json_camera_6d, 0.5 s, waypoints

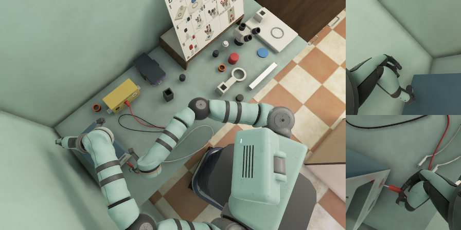R -177 237 870, -77 44 47, 48 -9 87, 0, tips 14 30 91, 16 44 92, 6 37 56. L -375 110 748, -31 26 91, 95 4 30, 33, tips 13 -9 92, 13 -71 93, 5 -37 62. Base. Camera 940, 1 -26 -96
{"right": {"position": [-0.177, 0.237, 0.870], "rotation": [-0.426, -0.894, 0.137, 0.479, -0.094, 0.873], "gripper": 0.000, "thumb": [0.014, 0.030, 0.091], "index": [0.016, 0.044, 0.092], "middle": [0.006, 0.037, 0.056]}, "left": {"position": [-0.375, 0.110, 0.748], "rotation": [-0.040, -0.963, 0.265, 0.951, 0.044, 0.305], "gripper": 0.033, "thumb": [0.013, -0.009, 0.092], "index": [0.013, -0.071, 0.093], "middle": [0.005, -0.037, 0.062]}, "base": [0.000, 0.000, 0.000]}

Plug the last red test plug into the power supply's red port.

{"right": {"position": [-0.182, 0.233, 0.871], "rotation": [-0.416, -0.898, 0.145, 0.487, -0.085, 0.869], "gripper": 0.000, "thumb": [0.015, 0.034, 0.089], "index": [0.016, 0.041, 0.090], "middle": [0.006, 0.037, 0.056]}, "left": {"position": [-0.375, 0.110, 0.748], "rotation": [-0.040, -0.963, 0.265, 0.951, 0.044, 0.305], "gripper": 0.033, "thumb": [0.013, -0.008, 0.092], "index": [0.013, -0.071, 0.093], "middle": [0.005, -0.037, 0.062]}, "base": [0.000, 0.000, 0.000]}
